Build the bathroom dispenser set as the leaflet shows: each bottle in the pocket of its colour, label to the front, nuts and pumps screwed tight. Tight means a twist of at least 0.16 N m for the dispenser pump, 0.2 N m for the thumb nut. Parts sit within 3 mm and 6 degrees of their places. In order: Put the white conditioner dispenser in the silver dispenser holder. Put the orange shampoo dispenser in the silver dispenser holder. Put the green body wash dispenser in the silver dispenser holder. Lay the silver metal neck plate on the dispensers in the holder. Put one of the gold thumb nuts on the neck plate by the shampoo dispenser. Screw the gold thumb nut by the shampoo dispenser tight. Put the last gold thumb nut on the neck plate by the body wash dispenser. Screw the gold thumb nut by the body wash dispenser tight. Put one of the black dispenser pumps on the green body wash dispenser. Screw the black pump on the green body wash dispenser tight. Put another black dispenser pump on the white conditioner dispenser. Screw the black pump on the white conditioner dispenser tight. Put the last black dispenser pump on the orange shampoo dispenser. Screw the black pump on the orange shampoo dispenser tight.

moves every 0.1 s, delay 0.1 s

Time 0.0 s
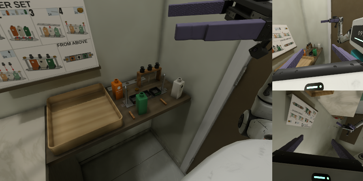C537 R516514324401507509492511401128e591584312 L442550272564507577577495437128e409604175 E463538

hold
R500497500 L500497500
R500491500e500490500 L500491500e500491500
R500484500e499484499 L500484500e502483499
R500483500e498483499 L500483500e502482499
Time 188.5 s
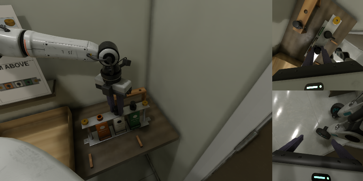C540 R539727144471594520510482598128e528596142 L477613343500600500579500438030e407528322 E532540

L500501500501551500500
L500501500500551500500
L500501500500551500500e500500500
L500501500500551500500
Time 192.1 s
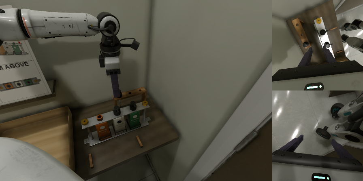C540 R539727144471594520510482598128e528596142 L476595359500600500537500407048e411522323 E532540

L499506516500450500500
L499506517500450500500
L499508517500451500500
L499509517501451500500
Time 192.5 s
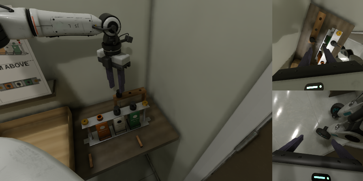C540 R539727144471594520510482598128e528596142 L476598366500600499591500459048e414522324 E532540

L500512518501451500500
L500514519500452500500
L499516515500460500500
L500515510501472500500
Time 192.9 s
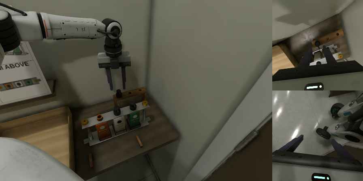C540 R539727144471594520510483598128e528596142 L476604373500600499596500527048e419523327 E532540

L499509505501485500500
L500503502
hold
hold
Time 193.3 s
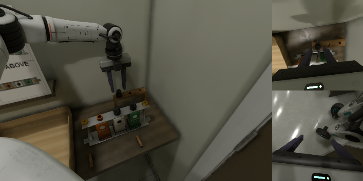C540 R539727144471594520510482598128e528596142 L476607375500600500592500540048e419524327 E532540

L500500500500500500500
hold
hold
L500509500
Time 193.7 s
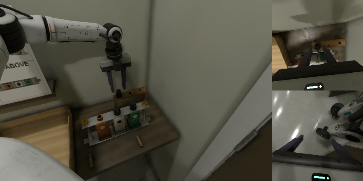C540 R539727144471594520510482598128e528596142 L476607375500600500592500540048e419524327 E532540

L500518500
L499518500
L499515500
L500512500
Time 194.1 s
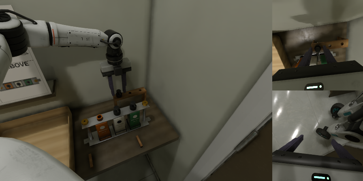C540 R539727144471594520510482598128e528596142 L475614375500600500592500540048e420527328 E532540

L500510500
hold
hold
L501500500
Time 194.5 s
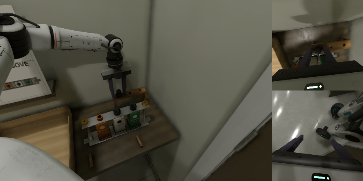C540 R539727144471594520510482598128e528596142 L475617375500600500592500540048e420528328 E532540

hold
hold
hold
L500500500500500500460
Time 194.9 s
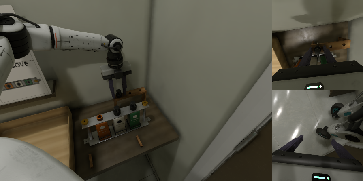C540 R539727144471594520510482598128e528596142 L476617375500600500592500540048e420528328 E532540

L500500500500500500460
L500500500500500500460
hold
hold
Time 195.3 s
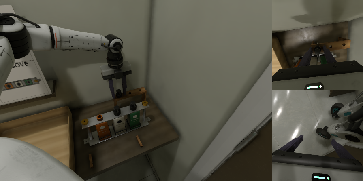C540 R539727144471594520510482598128e528596142 L476617375500600500592500540031e420528328 E532540

L500500500500500500469
hold
hold
L500494500
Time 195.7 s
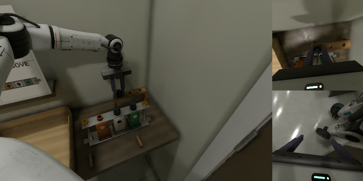C540 R539727144471594520510482598128e528596142 L476617375500600500592500540030e420528328 E532540

L500485500
L500474500
L499465500
L499457500
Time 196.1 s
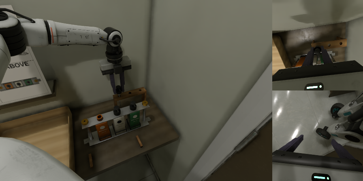C540 R539727144471594520510482598128e528596142 L476606375500600500592499540030e419525327 E532540

L500452500
L498452494
L494455483
L488464471
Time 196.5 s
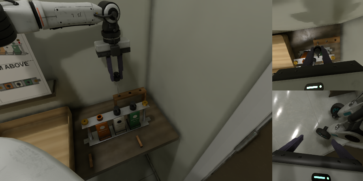C540 R539727144471594520510482598128e528596142 L474585372500600501592499540030e415518324 E532540

L484475461499499500500
L481484455499498500500e468500482
L480490453499498501500
L481494452
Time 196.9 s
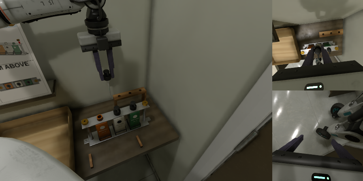C540 R539727144471594520510482598128e528596142 L467576353500600502591499542030e401519316 E532540

L482499453498499501500
L484505462
L489512474499499500500
L495512486
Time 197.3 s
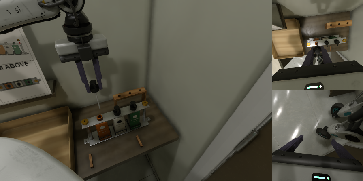C540 R539727144471594520510482598128e528596142 L460578337500600501590499543030e391526310 E532540

hold
hold
hold
hold
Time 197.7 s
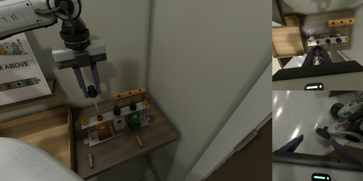C540 R539727144471594520510482598128e528596142 L460580335500600500590500544030e391527309 E532540

hold
hold
hold
L500516499
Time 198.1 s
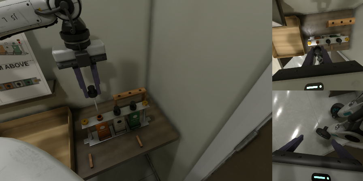C540 R539727144471594520510482598128e528596142 L460580335500600500590500544030e391527309 E532540

L500533499501500500500
L500541500
L500542500
L500539500
